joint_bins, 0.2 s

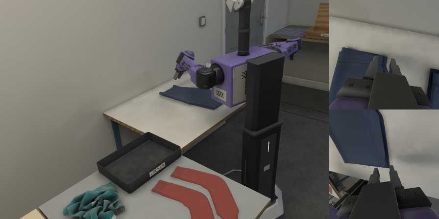R joints 96 82 74 135 -55 -81 50, 343 -203 80, -10 37 -92, 35 -85 -38, 30. L joints 97 -7 56 40 -68 -78 91, 712 47 86, 45 26 -85, 32 -94 -12, 34. Torso joints 708. Base. Camera -1090 1087 900, 79 -40 -46, -49 -87 -10

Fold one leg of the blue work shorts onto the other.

128 128 128 128 128 127 129 82 128 128 128 128 128 128 128 93 128 128 128 128
